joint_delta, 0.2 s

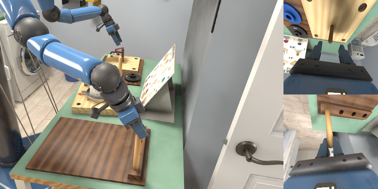R joints 40 34 56 24 -71 -54, 611 -552 203, 50 9 -86, -17 99 0, 19. L joints 32 7 90 21 -75 -43, 531 405 168, 50 -9 -86, 17 98 0, 55. Torso joints 830. Base. Camera 529 -1092 664, 11 85 -51, 99 -8 9

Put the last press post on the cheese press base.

R499497525495481510481 B500500500
